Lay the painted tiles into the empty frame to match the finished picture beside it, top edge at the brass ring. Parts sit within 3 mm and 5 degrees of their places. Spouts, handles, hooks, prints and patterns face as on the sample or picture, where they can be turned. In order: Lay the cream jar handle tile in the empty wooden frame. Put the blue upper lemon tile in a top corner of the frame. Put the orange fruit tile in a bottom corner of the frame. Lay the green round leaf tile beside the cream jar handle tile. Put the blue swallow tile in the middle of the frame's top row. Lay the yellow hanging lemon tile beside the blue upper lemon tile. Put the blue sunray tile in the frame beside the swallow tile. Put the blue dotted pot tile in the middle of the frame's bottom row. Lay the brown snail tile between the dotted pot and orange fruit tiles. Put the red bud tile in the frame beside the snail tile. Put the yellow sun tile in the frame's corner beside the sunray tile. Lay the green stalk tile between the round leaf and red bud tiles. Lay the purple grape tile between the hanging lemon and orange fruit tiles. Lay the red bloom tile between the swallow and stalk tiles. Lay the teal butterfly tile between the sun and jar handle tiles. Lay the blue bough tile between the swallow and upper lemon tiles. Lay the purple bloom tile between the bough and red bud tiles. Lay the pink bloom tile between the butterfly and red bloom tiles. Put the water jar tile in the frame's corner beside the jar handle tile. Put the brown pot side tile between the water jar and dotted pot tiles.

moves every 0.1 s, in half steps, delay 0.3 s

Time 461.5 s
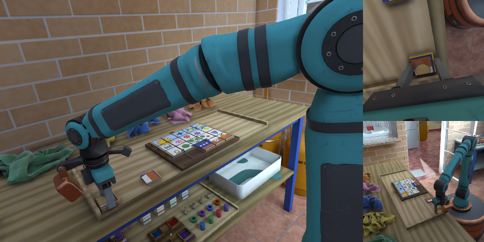C522 R434613376500600500561500421053

R530442523500522500500
R553456543500540500500
R572470558500554500500
R592484573500568500500
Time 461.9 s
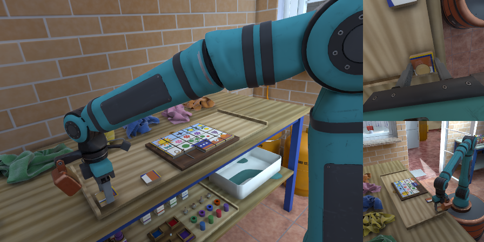C522 R434608376500600500561500421053

R600492581502576501500
R607496586503580499500
R608498588502582499500
R609498589502584498500
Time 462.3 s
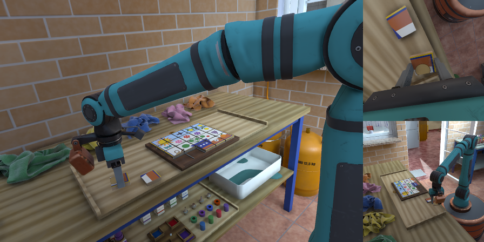C522 R445601385500600499535499406053

R609498587502584500500
R609498587502582500500
R607500586502580499500
R598506578501574497500
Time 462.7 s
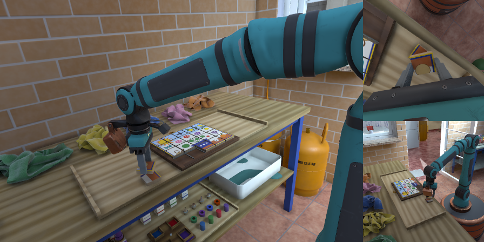C522 R463601401500600500486499401053

R584514567501564497500
R565520551502550499500
R545524538501534499500
R524518521501520499500
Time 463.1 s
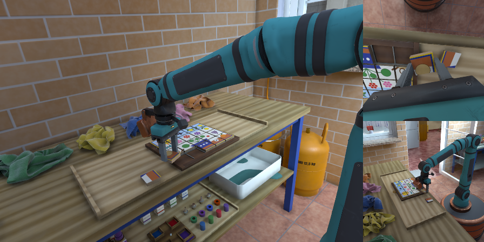C522 R480601414499600500445499416053

hold
hold
hold
hold
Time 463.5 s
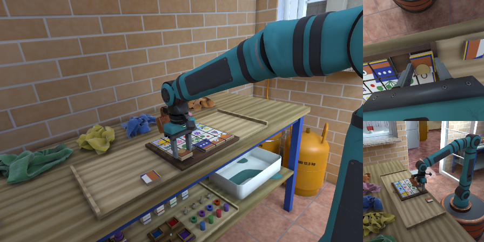C522 R491606423500600500423500436053

hold
hold
hold
R500498497
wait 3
R501502498
